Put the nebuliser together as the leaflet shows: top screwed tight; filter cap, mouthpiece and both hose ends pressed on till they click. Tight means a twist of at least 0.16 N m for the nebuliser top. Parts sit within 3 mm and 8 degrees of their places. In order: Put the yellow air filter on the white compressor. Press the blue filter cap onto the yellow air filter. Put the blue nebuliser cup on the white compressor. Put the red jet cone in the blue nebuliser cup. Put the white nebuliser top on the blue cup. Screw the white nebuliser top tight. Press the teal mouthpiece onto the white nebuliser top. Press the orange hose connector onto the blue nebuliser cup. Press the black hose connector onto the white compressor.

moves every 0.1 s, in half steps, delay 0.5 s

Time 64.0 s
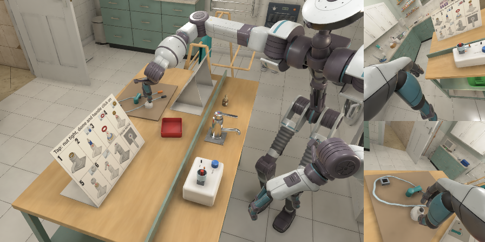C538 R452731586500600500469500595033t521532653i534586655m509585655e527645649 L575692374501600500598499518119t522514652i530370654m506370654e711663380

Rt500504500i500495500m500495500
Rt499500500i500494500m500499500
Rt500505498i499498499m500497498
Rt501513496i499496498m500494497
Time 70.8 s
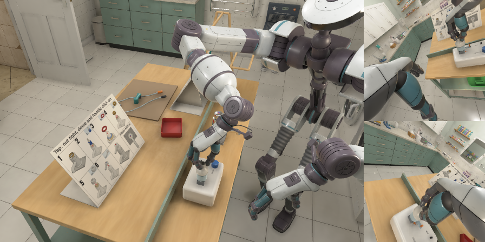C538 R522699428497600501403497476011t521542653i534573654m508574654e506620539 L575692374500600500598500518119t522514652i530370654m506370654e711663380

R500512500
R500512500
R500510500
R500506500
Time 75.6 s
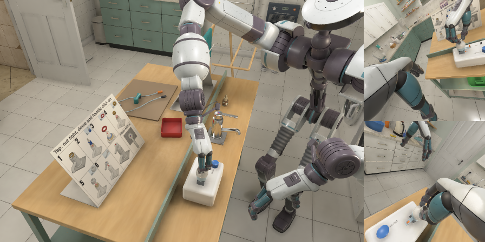C538 R521702429500600497515497401010t522543653i534574654m508573654e517585549 L575692374501600500598499518119t522514652i530370654m506370654e711664380

R500500500500490500500i500501500m500501500
R501502498500468500500i500501500m500501500
R501502498500444500500t500498500i500503500m500503500
R495502502501426498500t500494500i500507500m500507500
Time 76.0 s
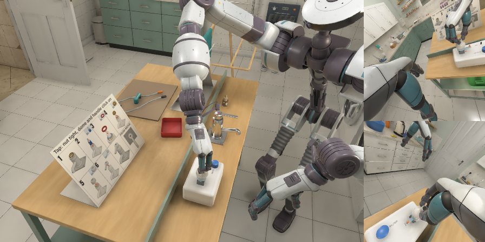C538 R521702429500600497516497401012t521541653i534574654m508574654e517586549 L575692374500600500598500518119t522514652i530370654m506370654e711664380

R494500500499410497500t500489500i500509500m500510500e461624484
R496500499500398496500t500488500i500511500m501511500
R501500496501390498500t500489500i500511500m501511500
R503502497501386498500t500489500i500511500m501511500
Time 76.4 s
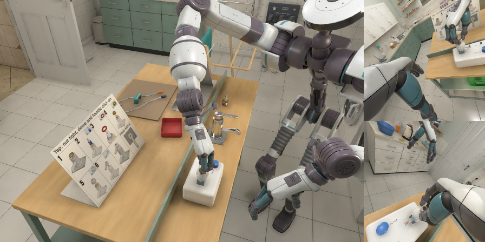C538 R522702429500600498531498405015t521540653i534576654m508576654e513592552 L575692374500600500598500518119t522514652i530370654m506370654e711664380

R502500494501386498500t500492500m500508500
R501500496503386499500e540528372
R501500496504386501500
R503500497504386501500e554500386
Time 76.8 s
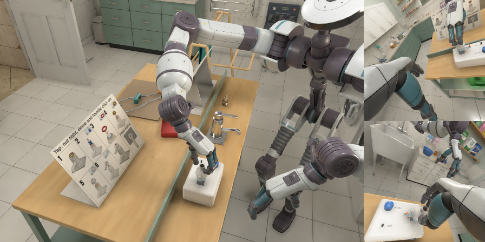C538 R520702429502600498582497443038t521529653i534587654m509587654e504616551 L575692375501600500598499518119t522514652i530370654m506370654e711663380

R503500497504386501500
R501500496504386501500
R501500496503386503500e551460432
R501500498501386503500e543444451
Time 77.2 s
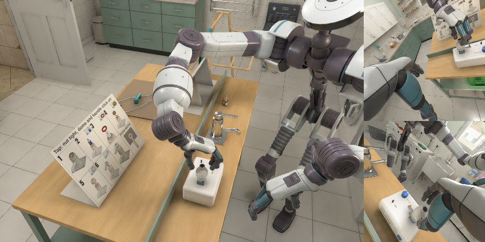C538 R521702429504600499598497519056t521520653i534596654m509596654e508626529 L575692374501600500598499518119t522514652i530370654m506370654e711663380

R502496501501386503500
R504500501501386503500e513456499
R500496500499386502500
R502498501499386502500e497446529
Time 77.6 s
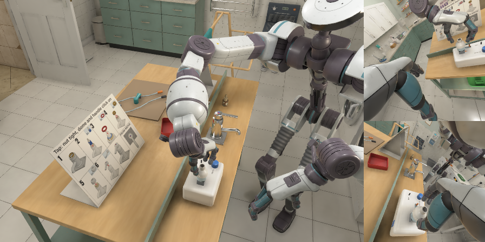C538 R521702428504600502555497584057t521520653i534596654m509597654e518627510 L575692374501600500598499518119t522514652i530370654m506370654e711664380

R502500501500386500500
R502498501498386499500
R502502501498386499500
R502500501496386499500
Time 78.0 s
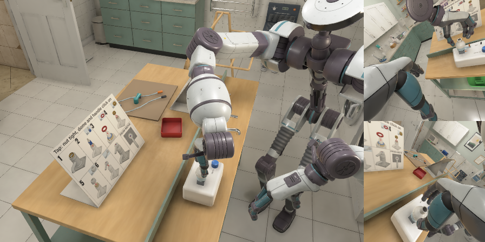C538 R521702428501600503478497598057t521520653i534596654m509597654e523617505 L575692374500600500598500518119t522514652i530370654m506370654e711664380

R502506501496386499500
R501510503496386499500
R503518503497386497500
R504522501495388496500t500503500i500498500m500498500e459516613
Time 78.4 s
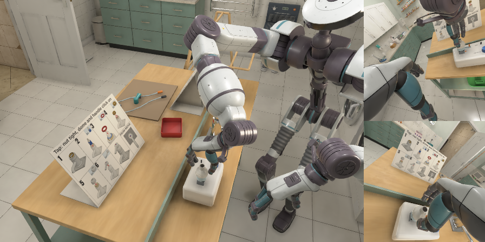C538 R521702428499600504415497552057t521520653i534596654m509597654e521608513 L575692374500600500598500518119t522514652i530370654m506370654e711663380

R502526501496392494500t500507500i500495500m500494500
R502526501495398496500t500510500i500491500m500491500
R502518501495432496500t500510500i500490500m500490500
R499508502t500502500i500499500m500499500
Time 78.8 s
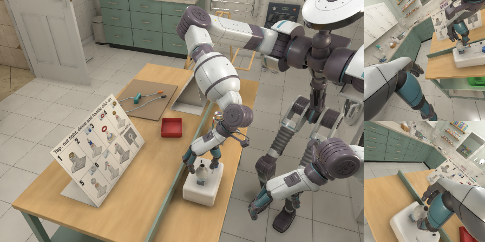C538 R521704428497600502403498475057t521520653i534596654m509597654e513605531 L575692374500600500598500518119t522514652i530370654m506370654e711663380

R500502500497494497500t501509498i499498499m500497498
Rt501518496i499494498m500493497
Rt501522495i499490498m500490497
Rt501520495
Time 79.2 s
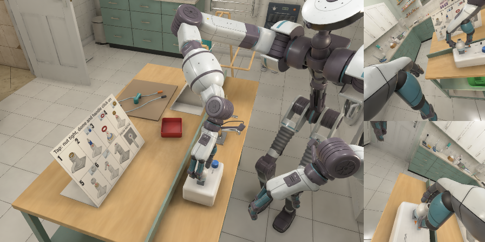C538 R521709428498600501444499417042t521527653i534590654m509590655e506609550 L575692374500600500598500518119t522514652i530370654m506370654e711664380

R501502498500504500500t501521495i499489498m500488497
R501504498500536500500e507492473
R501504498502574501500t501521495
R501504498501600503500
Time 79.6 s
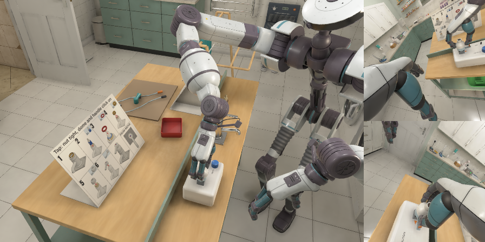C538 R521709428499600500449499414039t522529653i534588654m509589654e505611554 L575692374500600500598500518119t522514652i530370654m506370654e711664380

R501506496503608503500e530496392
R499504497503608503500
R499504497503608503500
R499504497503608503500e538520394
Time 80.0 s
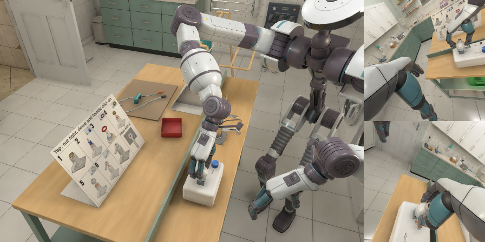C538 R521709428500600499436499423038t521530653i534587654m509589654e506610553 L575692375501600500598500518119t522514652i530370654m506370654e711664380

R499504497506610502500
R499504497506610502500t503522494i498491498e538530410
R500504500504608501500
R500504500504608501500e536516431
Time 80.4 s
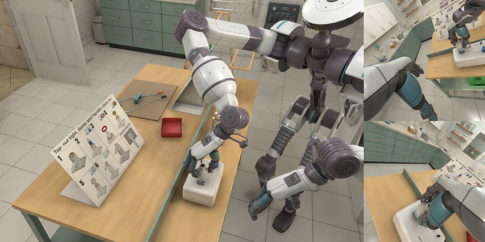C538 R521709428500600499401500487038t520530653i534587654m509589654e510609534 L575692374501600500598499518119t522514652i530370654m506370654e711664380

R498504499504608501500e533512440
R499504497504608501500
R500504500504608500500
R498502499503610499500
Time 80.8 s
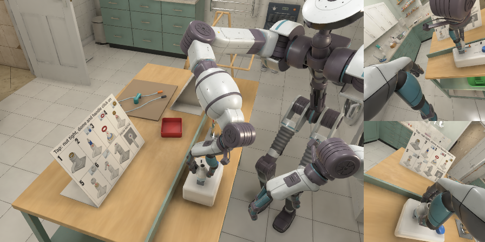C538 R521709428500600500420500559038t520530653i534587654m509589654e517615516 L575692374501600500598499518119t522514652i530370654m506370654e711663380

R498504499503610499500e490538504
R499504502503608499500
R500504500501608498500
R500504500501608498500
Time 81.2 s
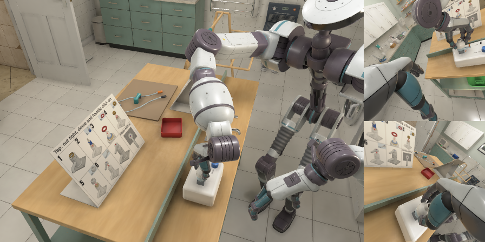C538 R521709428500600500482500598037t521530653i534587654m509589654e522619506 L575692375501600500598499518119t522514652i530370654m506370654e711664380

R499504502501610498500
R499502502499610497500
R501502503499608497500
R502502501499588497500
